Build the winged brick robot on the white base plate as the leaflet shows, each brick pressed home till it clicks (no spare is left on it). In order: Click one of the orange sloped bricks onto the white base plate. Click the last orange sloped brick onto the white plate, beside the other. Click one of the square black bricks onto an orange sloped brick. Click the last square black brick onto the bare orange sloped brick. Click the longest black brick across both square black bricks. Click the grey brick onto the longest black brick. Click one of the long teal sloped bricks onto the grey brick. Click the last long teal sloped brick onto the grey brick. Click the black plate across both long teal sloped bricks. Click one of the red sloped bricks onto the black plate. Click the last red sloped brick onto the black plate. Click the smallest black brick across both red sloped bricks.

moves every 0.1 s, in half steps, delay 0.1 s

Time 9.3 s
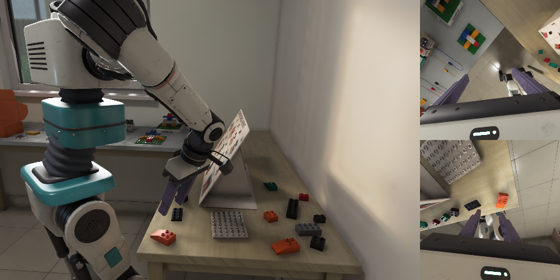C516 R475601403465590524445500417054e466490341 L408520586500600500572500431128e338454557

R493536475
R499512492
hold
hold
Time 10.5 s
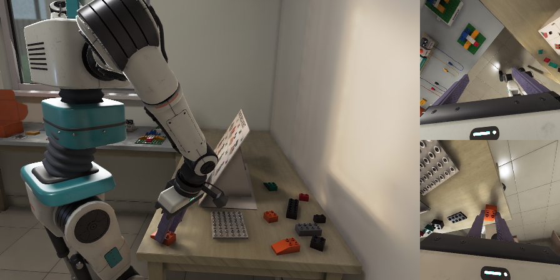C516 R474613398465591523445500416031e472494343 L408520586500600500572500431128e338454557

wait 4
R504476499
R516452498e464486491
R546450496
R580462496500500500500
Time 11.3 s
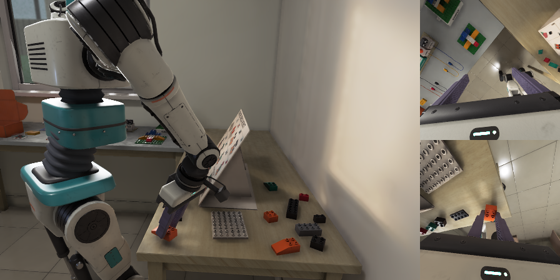C516 R476606398465591523445500416031e467492342 L408520586500600500572500431128e338454557

R602478495
R610492496500498500500
R610500496500488498500e568530525
R611504498497476496500e573532533
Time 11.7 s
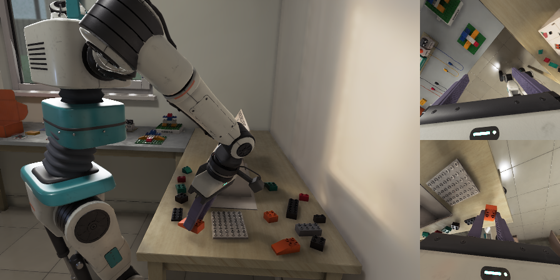C516 R498602396464590523447500415031e478496345 L408520586500600500572500431128e338453557

R606504512497466496500
R595502532497460496500
R564500560499458496500
R527500585500458498500
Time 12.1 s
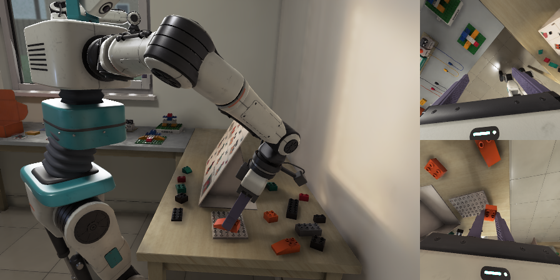C516 R520603401461591512471500404031e497502357 L408520586500600500572500431128e338454557

R498502595500458500500
R481510589500462502500
R482524565500474502500
R489534538500486502500e532508544
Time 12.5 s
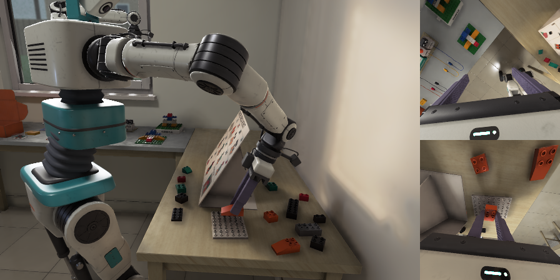C516 R520604421458591500500500400031e509505371 L408520586500600500572500431128e338454557

R494526517
hold
hold
hold
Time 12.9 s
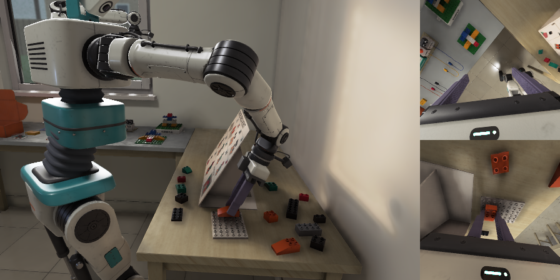C516 R519609424458591498504500400031e511506374 L408520586500600500572500431128e338454557

hold
R498506500500498500500
R498512500502498500500
R498514500
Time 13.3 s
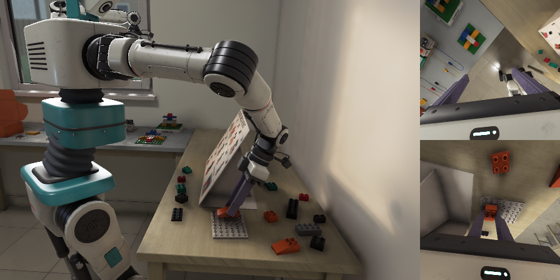C516 R518610424458591498505500400031e511506374 L408520586500600500572500431128e338454557

R498516500
R498522500
R496530501
R496526499
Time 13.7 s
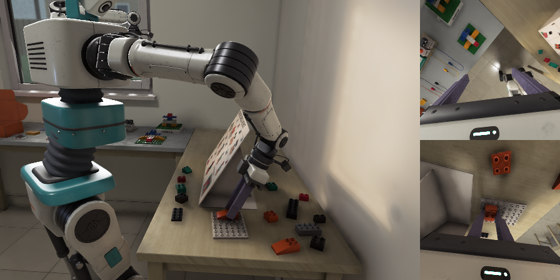C516 R518611424458591498505500400031e512507376 L407520586500600500572500431128e338454557

hold
hold
hold
R498512498
R500504498500500500510
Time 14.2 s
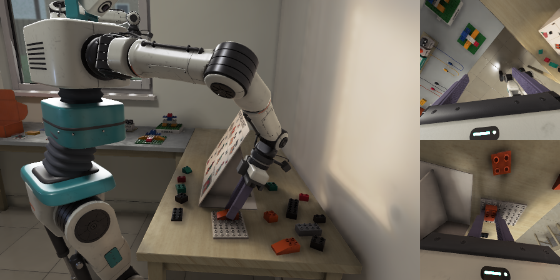C516 R518611424458591498505500400031e512507375 L408520586500600500572500431128e338454557

R500502500500500500509
hold
hold
hold
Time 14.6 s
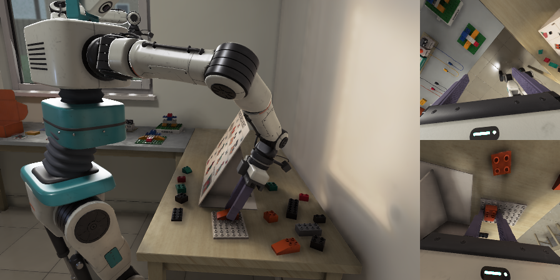C516 R518612424458591498505500400040e512507375 L408520586500600500572500431128e338454557

hold
R500494500
R500478498
R505460495500500500514
R523450479
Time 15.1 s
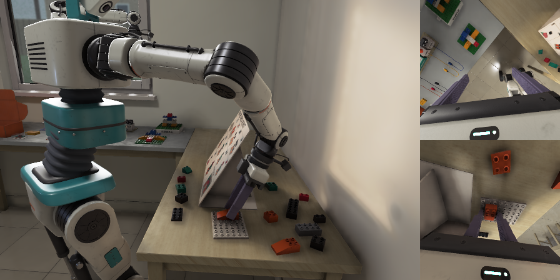C516 R518608424458591498505500400040e511505373 L408520586500600500572500431128e338454557

R543452458500500498500
R561470440501498492500
R574488432504492483500
R581500427505486473500
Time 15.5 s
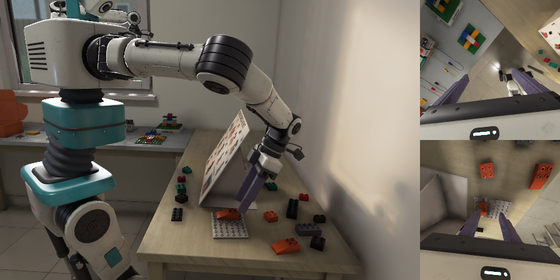C516 R529600414462592499506501400054e506503367 L408520586500600500572500431128e338454557

R583508427505484465500
R583514429505482461500
R582520433503482461500
R565532445502486467500
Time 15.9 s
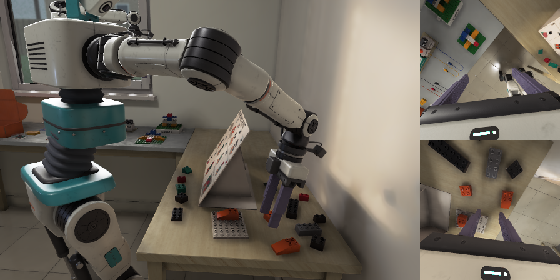C516 R547602398487599500519502402054e500501360 L408520586500600500572500431128e338454557

R543540462501492478500
R522528481501496490500
hold
hold
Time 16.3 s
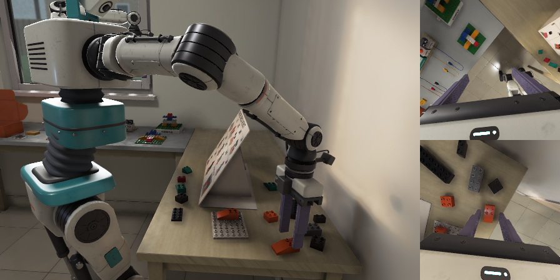C516 R555608391500600500525500403054e499501360 L408520586500600500572500431128e338454557

hold
R500500500
R500502500
R494512503
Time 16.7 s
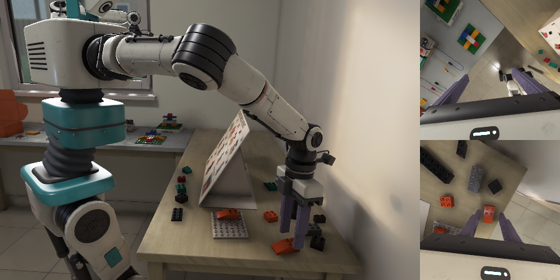C516 R555608391500600500525500403054e499501359 L408520586500600500572500431128e338454557

R490524503
R494526503
R498522502500500498460
R500514500500500500460
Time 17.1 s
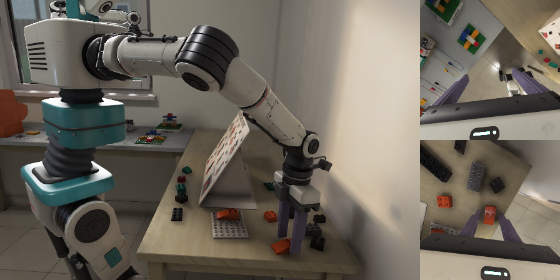C516 R554613392500600500525500403054e501502361 L408520586500600500572500431128e338454557

R500506500500500500460
R500502500
hold
R500500500500500500463
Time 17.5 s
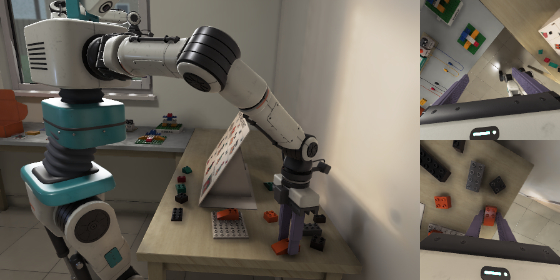C516 R554614391500600500525500403031e501502361 L408520586500600500572500431128e338454557

hold
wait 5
R496474503500502500500
R487450506500504500500e472496473
R458446518500510500500e459496463 Le500506500
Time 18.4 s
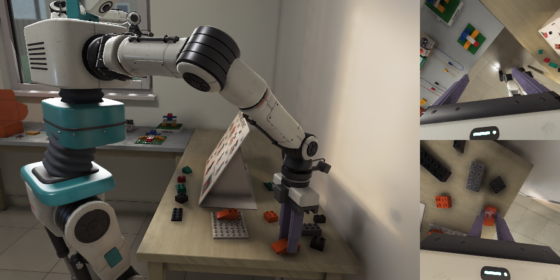C516 R553610392501600500524500403031e498501358 L408520586500600500572500431128e338454557

R428458534500514500500e457492463
R409476544500514502500e464490470
R401496545500516502500e473494479
R401510545500516502500e482496486
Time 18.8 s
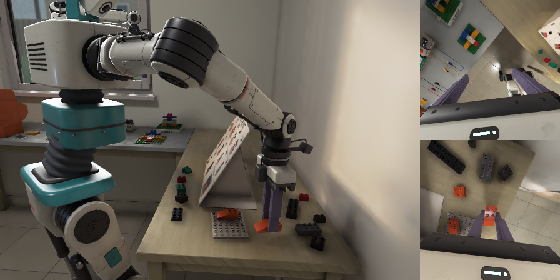C516 R537603400501600500514499401031e490500352 L408520586500600500572500431128e338454558

R411518544502514502500e493498495
R435530531502510502500
R460538519500506502500
R481526509
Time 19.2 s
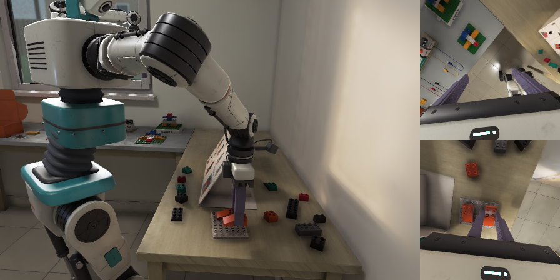C516 R521608407501600500505500400031e491500352 L408520586500600500572500431128e338454558

hold
R500500500
hold
hold
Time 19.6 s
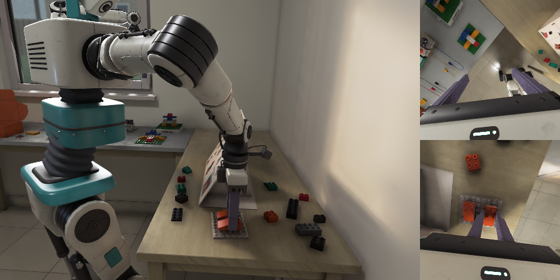C516 R519610408500600500504500400031e492500353 L408520586500600500572500431128e338454558

R502506500
R504510499
R504514499
R500516500
R500522500
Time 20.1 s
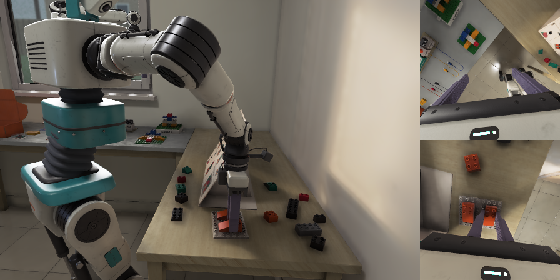C516 R520612408500600500504500400031e493500354 L408520586500600500572500431128e338454558

R500532500
R500528500
hold
hold
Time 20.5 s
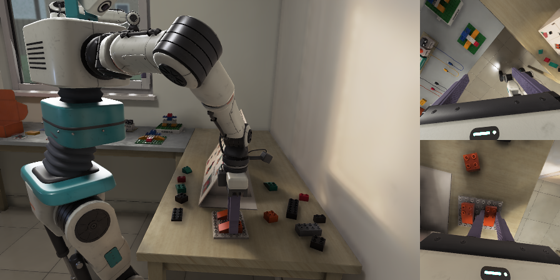C516 R520613408501600499504499400031e494500355 L407520586500600500572500431128e338454558

R498514500
R498504500500500502510
R498502500500498502509
hold
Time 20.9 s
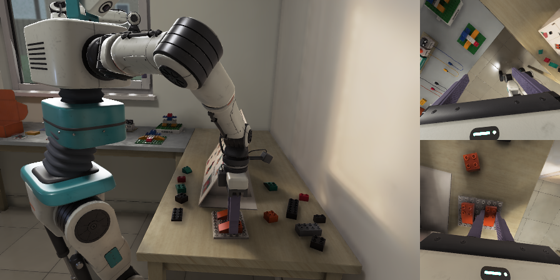C516 R520613408500600499505499400032e494500354 L408520586500600500572500431128e338454558

R500502500500500500500
R500496500
R502474500500502500500
R510452499502506500508
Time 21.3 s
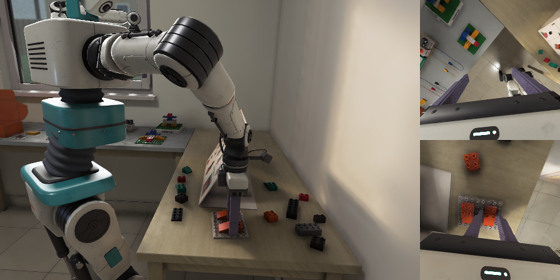C516 R520611408500600499504499400040e493500354 L408520586500600500572500431128e338454558

R541446491500516500500
R576454480500528500500e497508496
R602472477500534500500e515512510
R611488473500534500500
